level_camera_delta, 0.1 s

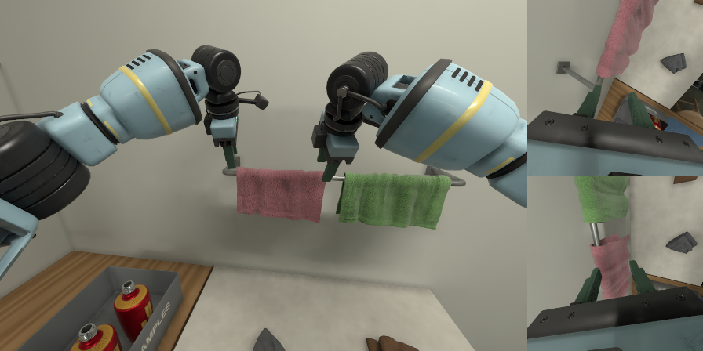R 146 143 456, 0 85 53, 1 53 -85, 51. L -81 129 500, 3 91 42, 5 41 -91, 48. Base. Head 8 20. Camera 1479, 0 34 94, 100 0 0

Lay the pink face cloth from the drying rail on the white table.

R497495529506514500501 L507496525504516503500 B500500500
